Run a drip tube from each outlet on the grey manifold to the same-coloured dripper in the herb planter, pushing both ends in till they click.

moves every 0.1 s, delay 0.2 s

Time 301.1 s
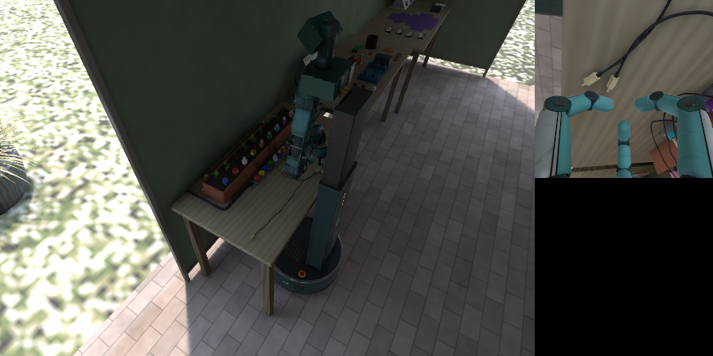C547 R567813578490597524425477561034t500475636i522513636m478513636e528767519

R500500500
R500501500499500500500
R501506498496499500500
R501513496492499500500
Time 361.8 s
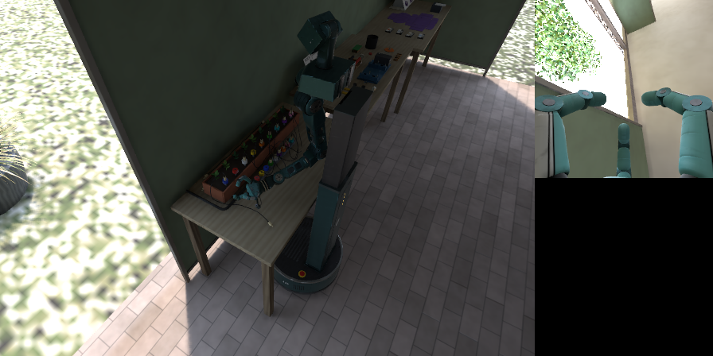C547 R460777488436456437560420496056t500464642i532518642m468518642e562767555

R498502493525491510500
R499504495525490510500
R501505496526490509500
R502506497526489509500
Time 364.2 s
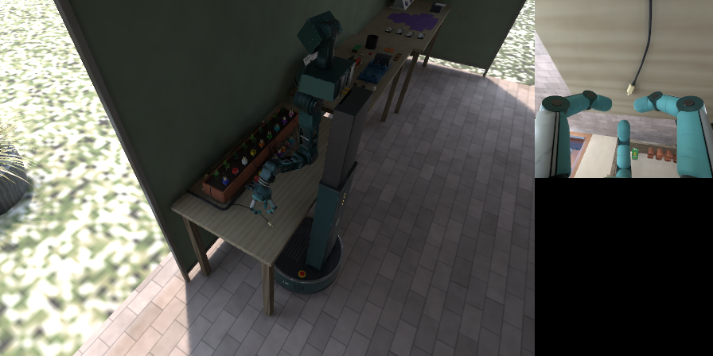C547 R493807482510597476589502545032t500474636i520512635m480511635e548770548

R512518500507489504500i502501501m498501501
R507511500
R503504500
R500501500500500500500
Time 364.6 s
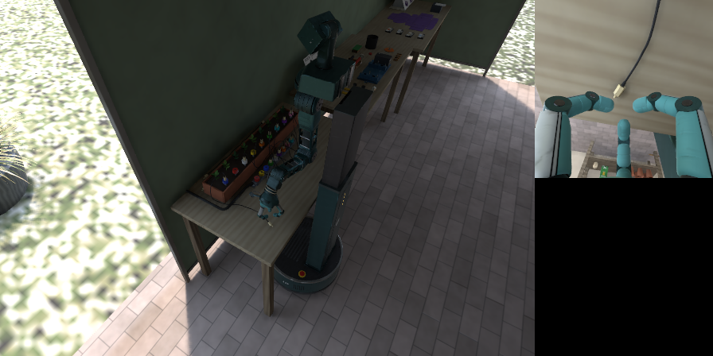C547 R499814482506599492578501563031t500475636i520512636m480512636e547770550

hold
R499502500
R497513498500501500500
R496526496500502500500
R496529496
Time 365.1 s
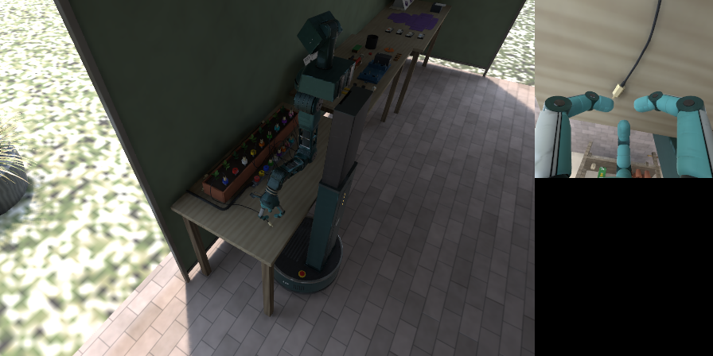C547 R499814482506599492578501563033t500475637i521512636m479512636e547770551

R498525497
R499518499
R500513500
R500508500
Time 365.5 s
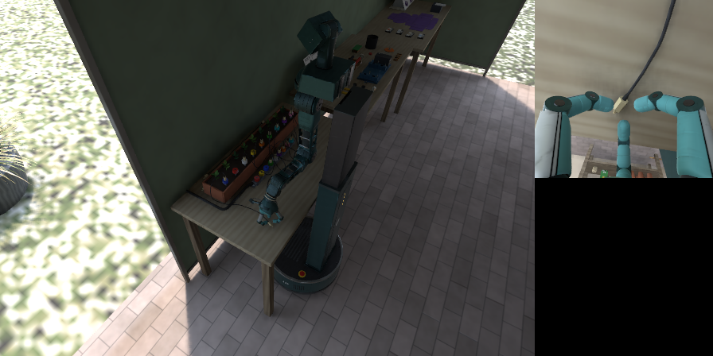C547 R498825480506599492579500562033t500475637i521512636m479512636e546770550

R500505500
hold
hold
Rt500503500i498499500m502499500
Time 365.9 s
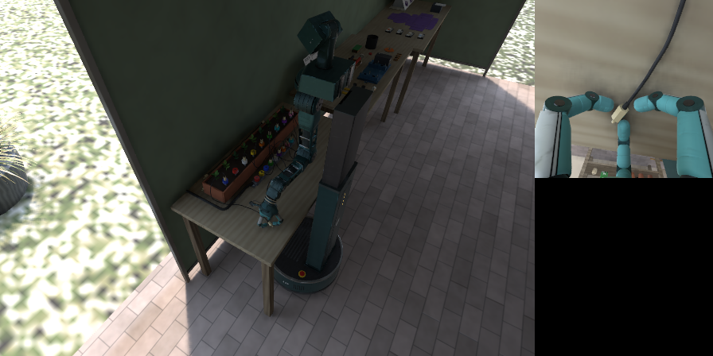C547 R498829480506599492579500562033t500475637i521512636m479512636e546770550

Rt500505500i496498500m504498500
Rt500505500
Rt500504500i496498500m504498500
Rt500503500i496498500m504498500
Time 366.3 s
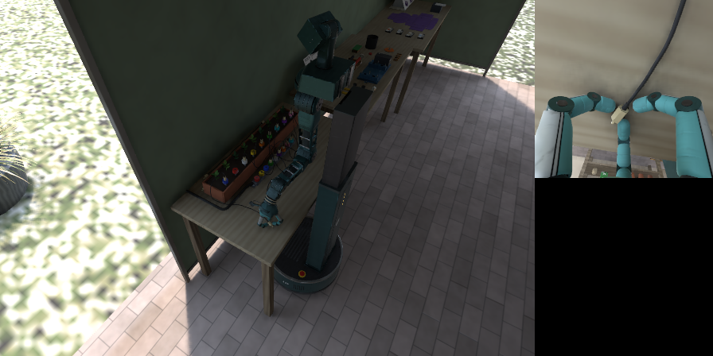C547 R498829480506599492579501562027t500479637i519511636m481511636e546770550

Rt500503500i496498500m504498500
Rt500504500i496498500m502499500
Rt500499500i496498500m499500500
Ri496498500
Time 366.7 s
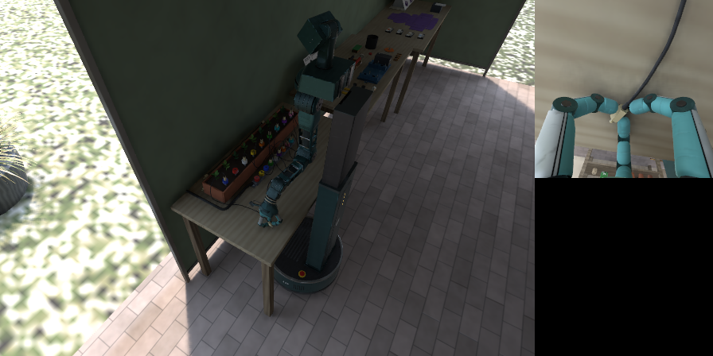C547 R498829480506599492579501562019t500482637i515509636m484509637e546770550

Ri496497500
Rt500505497i496497496m506497496
Rt500506497i496498496m507496496
Rt500506497i496498496
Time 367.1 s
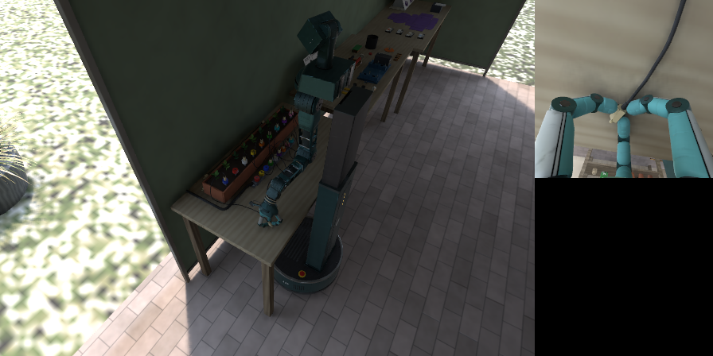C547 R498829480506599492579501562018t500481637i511507637m484510636e546770550

R500497500t500504498i498499499m503498499
R500494500i498499499
R500489500t500505497i497499498m504498498
R500485500t500506497i496498498m505497497
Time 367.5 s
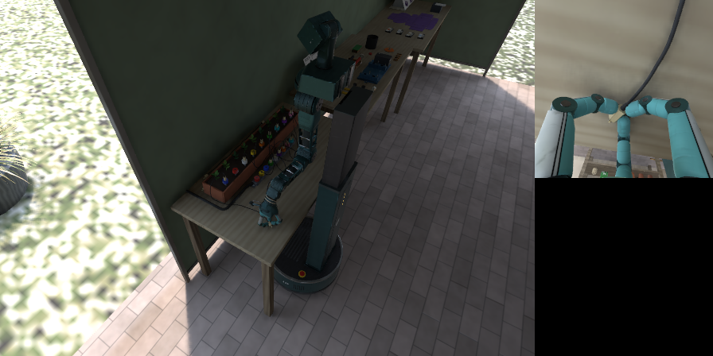C547 R498828480506599491579501562014t500482637i510506635m486508635e546770550

R500480500t500507497i496498497
R500479500t500507496i495497497m506496496
R500486500t500508495i495497496m507496495
Rt500509495i494496496m508495495
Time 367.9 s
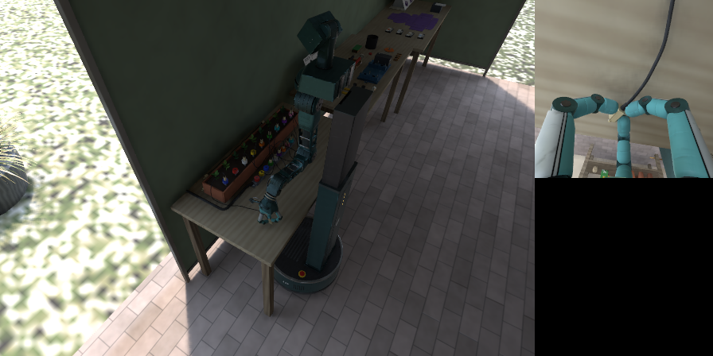C547 R498822480506599491579501562013t500482637i510506635m487508636e546770550

hold
R499500499t500510495i493496495m509495494
R499497500t500511494i492495494
R496487504503501502500m510494492
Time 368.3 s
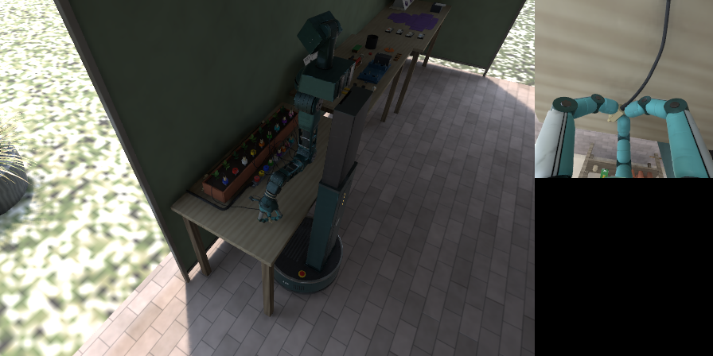C547 R498819480506599492579501562012t500482637i509505635m487507636e546770550

R492475509507501506500t500512493i491495493m511494492
R488469520513502511500i490494492m511494491
R485469532518503515500t500513492m512493491
R485468539520505518500i489494491m512493490
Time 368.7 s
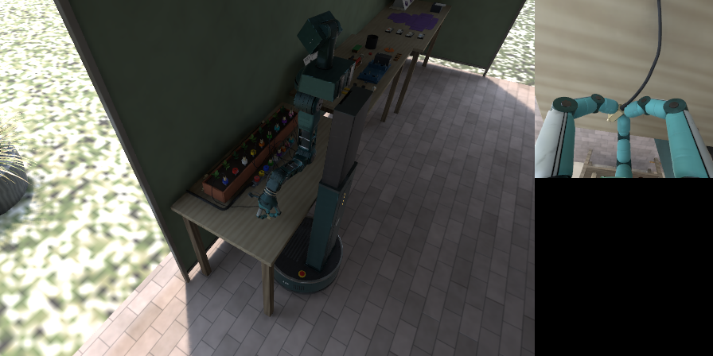C547 R495812483500600498579501561011t500482637i509505635m488507635e545771549

R487467543520507519500t500515491m512493490
R491466545519509520500i488493490m513492490
R495466546518509519500t500516490i488493489m514492489
R500466548517509518500i487493489m514492488
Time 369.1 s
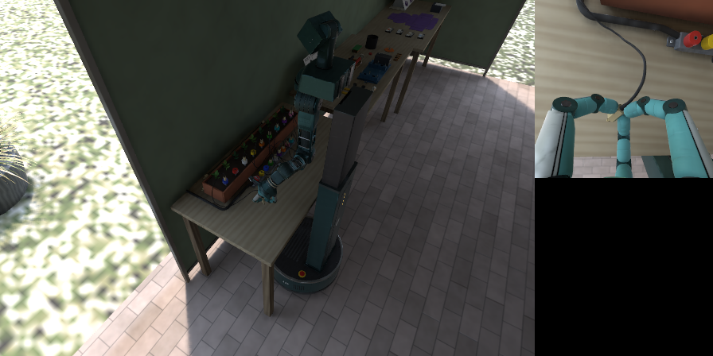C547 R489799501477594526583506555010t500482637i508505635m489507635e545771549

R504470550517509517500t500517489i486492488m515491487
R507480552519508516500
R509491554522507513500t500519488i486492486m515491486
R509506553525506510500
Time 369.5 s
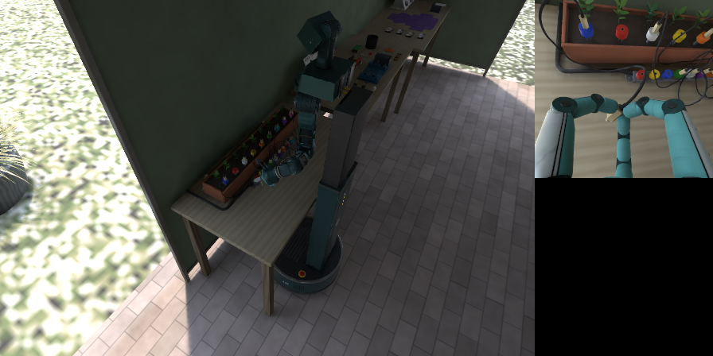C547 R489785521460576551587516546009t500482638i507504635m490506635e546770557

R507519550527504507500t500520487i485491485m517490485
R504527548528503504500
R502530547528502502500t500521486i484491483m518490483
R501531549528502501500i483490483
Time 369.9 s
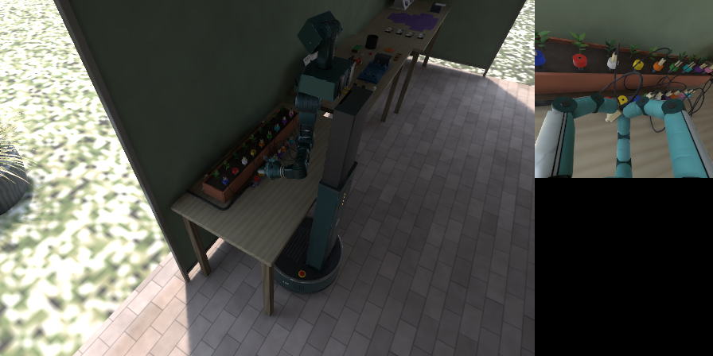C547 R493788544456547576589511545009t500482638i507504635m490506636e547766571

R501531550527501501500t500522485i482490482m519489482
R501529549524500499500
R501526544519499497500t500523484i482490481m519489481
R501519531512499496500t500524483i482489480m519489480
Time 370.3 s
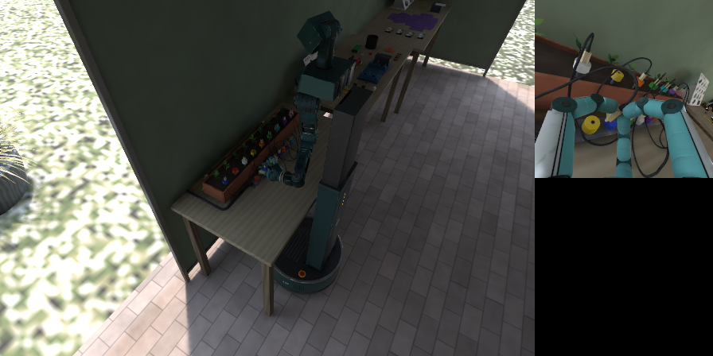C547 R493800565457512589590494544008t500481638i506504635m491505635e552763577

R501512518506499496500
R500506507t500525481i481489479m520489479
R499502502500500499500
Rt500526481i480489478m521488478
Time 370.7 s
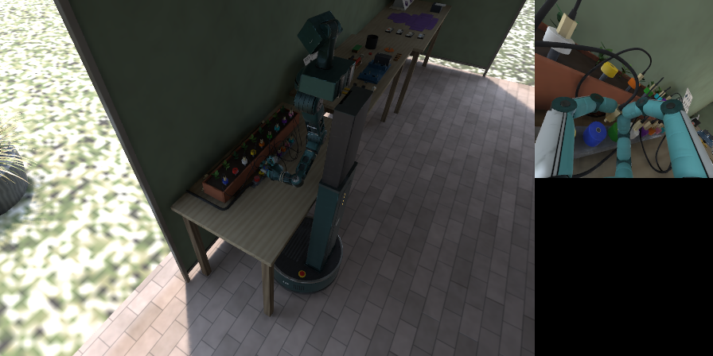C547 R494806577457500590589482543008t500481638i506503634m491505635e562762575

hold
Rt500527479i479488476m522487476
R501501500
R501505499500500499500i478488474m523487474
R502510498500500497500
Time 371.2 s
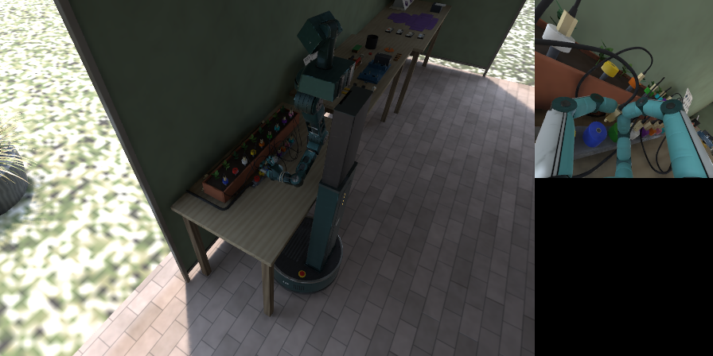C547 R493807577457500590589482543008t500481638i506503635m491505635e563761574

R501510498
R501508499
R500507500
R500507500499500500500
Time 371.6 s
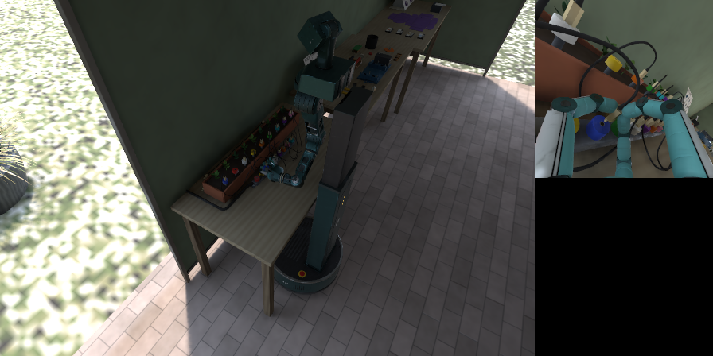C547 R494810576456501590588480543007t500481638i506503635m491505635e561762574

R500507500
R500509500
R500511501
R500512501
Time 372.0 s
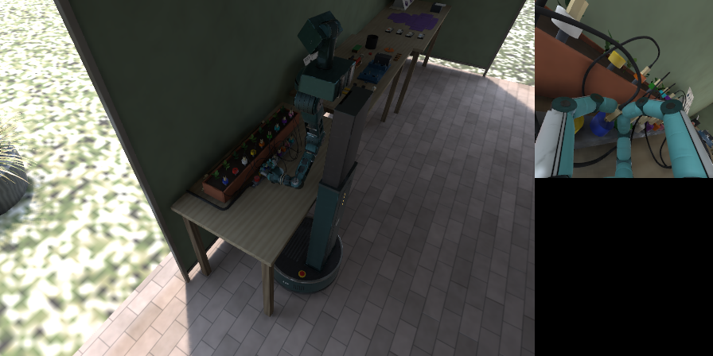C547 R494812576456502590588480543008t500481638i506503635m491505635e560763573

R499512501
R499512501
hold
hold
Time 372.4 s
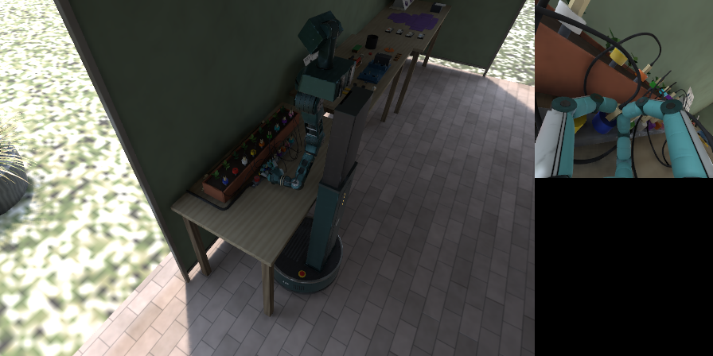C547 R494814576456500590588481543007t500481639i506504635m492505636e559763572

R500505500
R500502500t500522484i482490481m518490481
R500501499t500508495i493496494m507496494
Rt500499500i501500500m499500500
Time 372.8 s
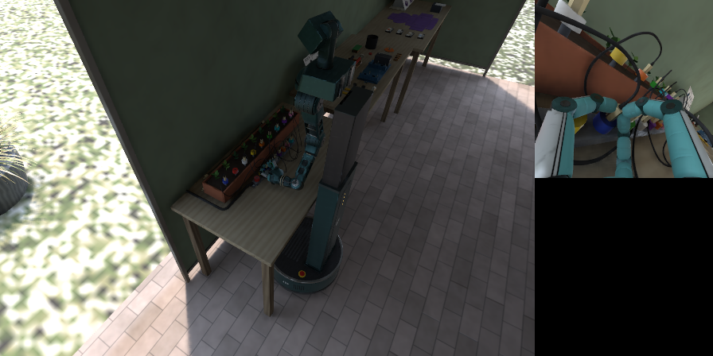C547 R494814576456501590588481543007t500481639i506504635m492505636e559763572

Rt500499500i501501500
Rt500498500i502501500m498501500
Ri502501500m498501500
Rt500497499i503502500m497502500
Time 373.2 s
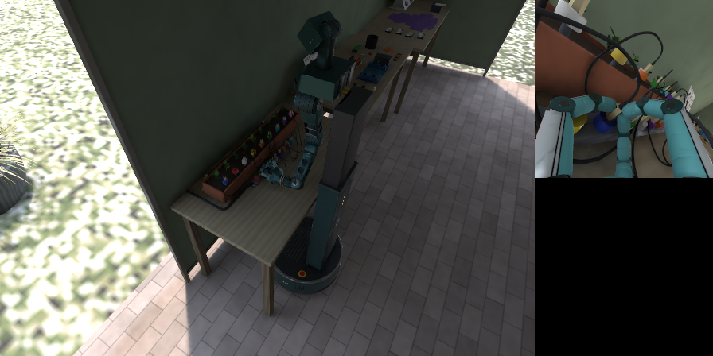C547 R494814576456502590588481543010t500479639i507504636m491505636e559763573

hold
Rt500499499i503502500m497502500
Rt500503499i505503500m497502500
Rt500503499i506504501m495503501
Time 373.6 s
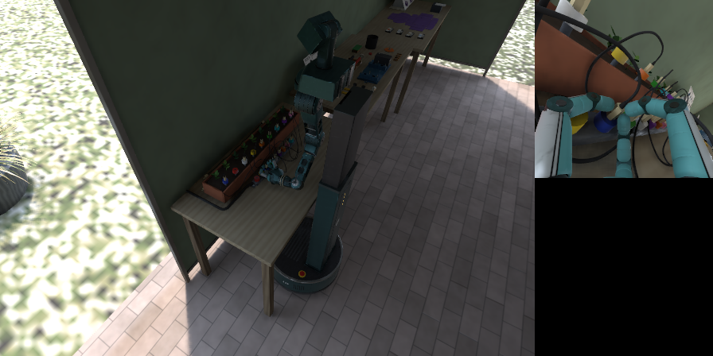C547 R494814576456502590588480543016t500476638i510506636m489507636e559763573

R501499498t500501499i507504501m494503501
R502497497t500500499
Rt500500499
hold
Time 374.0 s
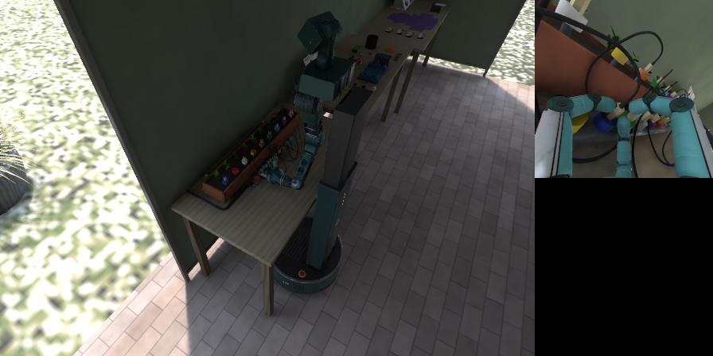C547 R494814576456502590588480543023t500478638i516509636m484509637e558763573

hold
hold
R502498495t500498500i502501500m498501500
R504495490
R506492485t500495500i505503500m495503500
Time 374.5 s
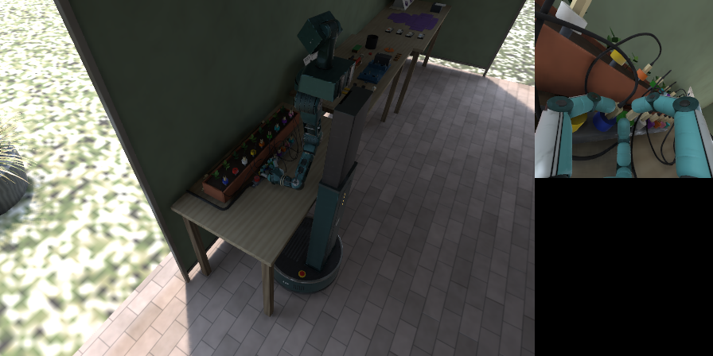C547 R495813575456502590588480543027t500478636i518511637m481511637e557763574

R508490483t500499500i502501500m498501500
R509489481t500494500i506503500m494503500
R510489480499501500500t500499500i502501500m499501500
R508491481494502498500t500494500i506503500m494503500
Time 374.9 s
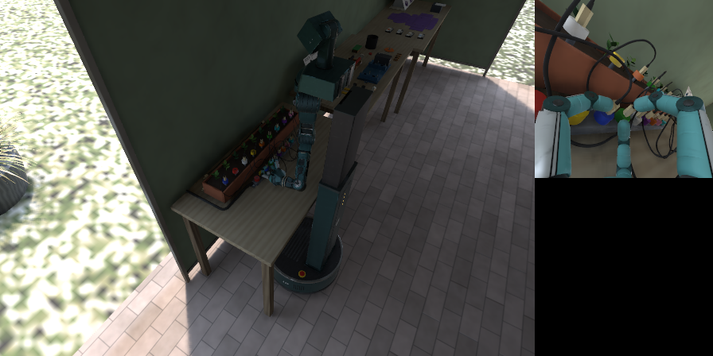C547 R497810570456502590588480544035t500474636i522513637m478513637e547764576

R505492483487502496500t500492505i507504505m493504505
R503490482480503495500
R503487479475504493500
R502486477473504493500
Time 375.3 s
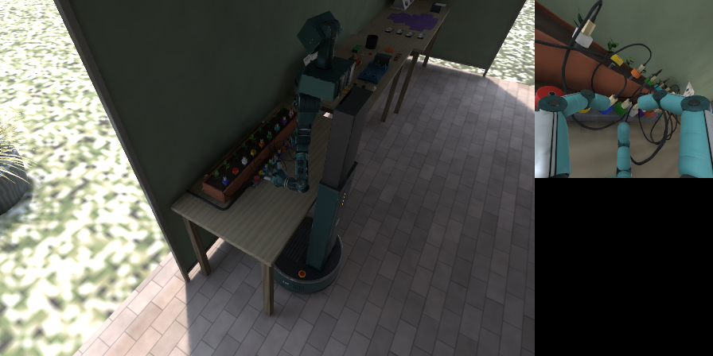C547 R500806562458512590588482544046t500468638i527516638m473516638e542764575

R500488476472504493500
R499494476472504493500
R499499476473504493500t500503497i498499496m502499496
R500503476474504493500t500505496i497498499m503498499
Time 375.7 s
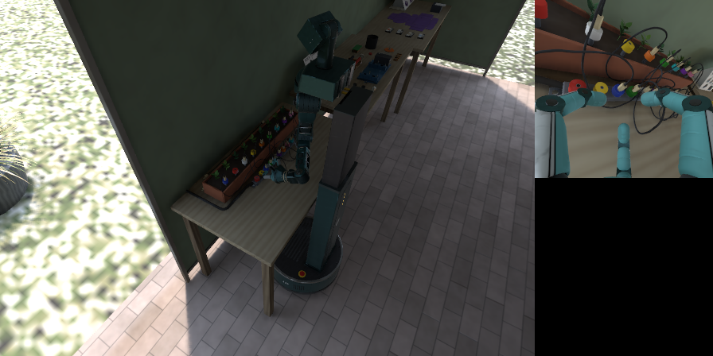C547 R501802552466549580589490544055t500464642i531518642m469518642e546763578

R500505476476504494500t500510495i488493495m512493495
R501504479480502495500t500503497i497498497m503498497
R501502484486501497500t500506499m504498497
R501501491493501499500t500503500i499499499m501500499
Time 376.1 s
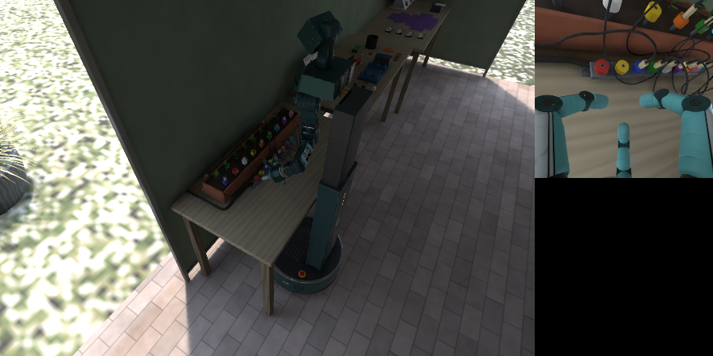C547 R501804541476578557591498541046t500469638i527516639m473516640e554762577

Rt500499500m502499500
Rt500501500
Rt500506498i495497497m506496497
Rt500510496i492495495m509495494
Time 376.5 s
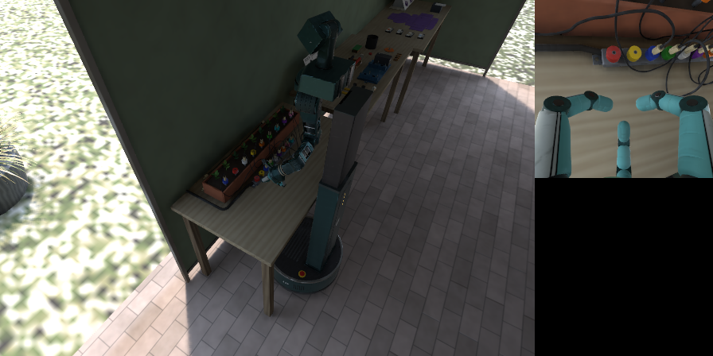C547 R502805536479586547592501540037t500474636i523513637m477513637e556762577

Rt500501504i499499503m502499502
Rt500477517i519511517m481511517
Rt500454520i543525521m457525521
Rt500448512i550529512m449529513
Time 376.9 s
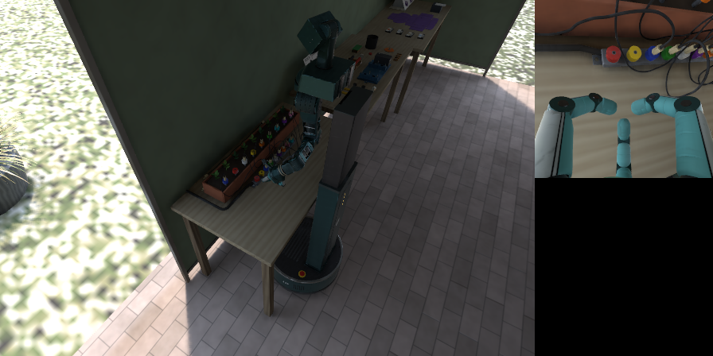C547 R502805536479586547592501540023t500480635i517510634m484509634e556762577

Rt500462502
hold
Rt500489498i507504498m493504498
Rt500494499
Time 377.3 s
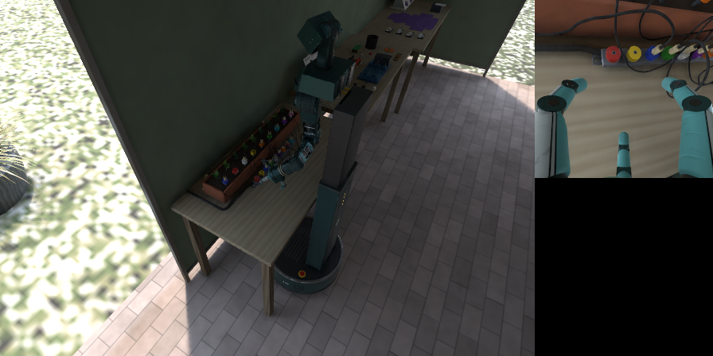C547 R502805536479586547592501540134t500426654i566538654m434538655e556762577

hold
hold
R496506502500504498500t500506500i497498500m502499500
R489510503501508498500t500512500i492495500m507496500
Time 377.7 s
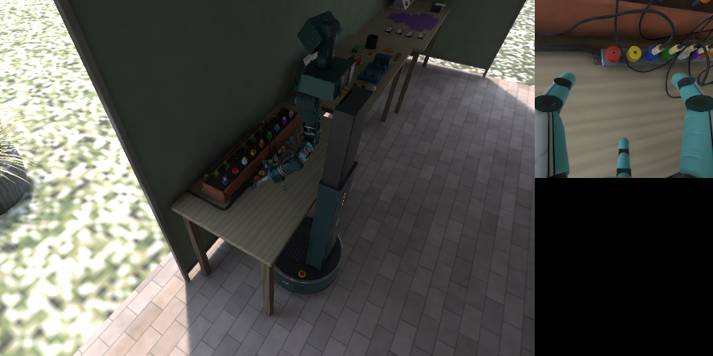C547 R502805536479586547592501540148t500416652i573542652m428542653e556762577

R477501498500513503500t500512500i489494500m510494500
R466486492498515508500t500509500i490494500m509495500
R461474490496516511500t500506500i490494500m509495500
R462467490495515512500t500505500i490494500m509495500
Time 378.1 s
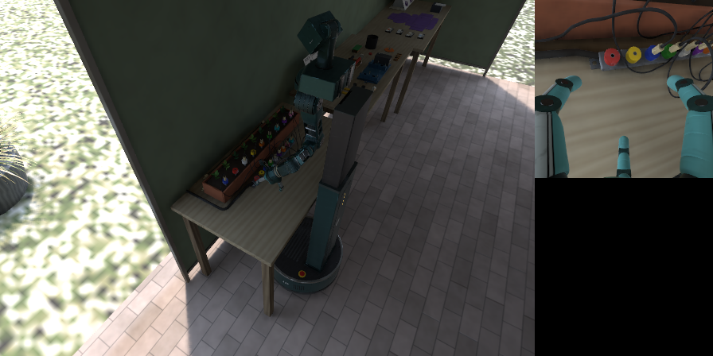C547 R497807537484586549595501530133t500426653i565538653m434538653e558765569

R465463491494515513500t500505500i490494500m509495500
R468461492494515514500t500506500i490494500m509495500
R470459493493515514500t500507500i490494500m509495500
R471458494492516514500t500508500i490494500m509495500
